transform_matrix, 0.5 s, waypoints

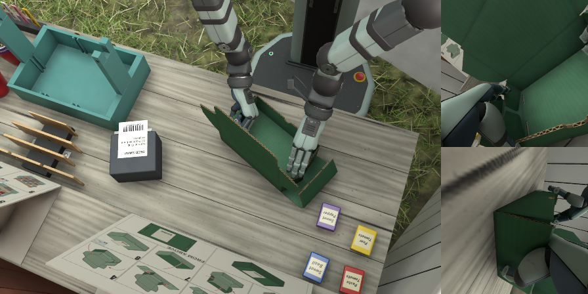R 498 -92 21, 64 -33 -69, 41 91 -5, 6, tips 14 23 104, 18 41 103, 4 42 102, -10 40 52. L 517 89 55, 13 -1 -99, -99 4 -13, 81, tips -10 6 99, 19 -102 98, 3 -111 100, -12 -106 95. Base. Camera 920 149 1111, -30 -22 -93, -36 93 -10
right matrix: -0.649 0.409 0.641 0.498 0.249 0.911 -0.329 -0.092 -0.719 -0.054 -0.693 0.021; gripper: 0.006; thumb: 0.014 0.023 0.104; index: 0.018 0.041 0.103; middle: 0.004 0.042 0.102; ring: -0.010 0.040 0.052
left matrix: -0.042 -0.991 0.126 0.517 -0.999 0.041 -0.010 0.089 0.005 -0.126 -0.992 0.055; gripper: 0.081; thumb: -0.010 0.006 0.099; index: 0.019 -0.102 0.098; middle: 0.003 -0.111 0.100; ring: -0.012 -0.106 0.095
base: 0.000 0.000 0.000

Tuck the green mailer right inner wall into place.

right matrix: -0.624 0.408 0.667 0.498 0.234 0.911 -0.339 -0.094 -0.746 -0.055 -0.664 0.013; gripper: 0.000; thumb: 0.013 0.030 0.103; index: 0.016 0.040 0.102; middle: 0.003 0.042 0.103; ring: -0.009 0.039 0.051
left matrix: -0.037 -0.995 0.097 0.515 -0.999 0.036 -0.009 0.090 0.005 -0.097 -0.995 0.049; thumb: -0.009 0.006 0.099; index: 0.019 -0.103 0.098; middle: 0.001 -0.100 0.105
